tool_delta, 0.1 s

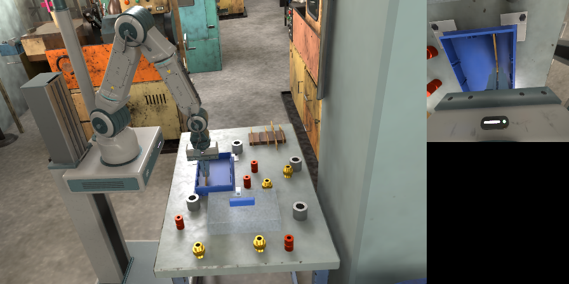R -113 760 1034, 0 100 0, -100 0 3, 2. Base. Camera 796, -6 52 85, 99 11 0

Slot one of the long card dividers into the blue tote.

R500500501499501500514 B500500500
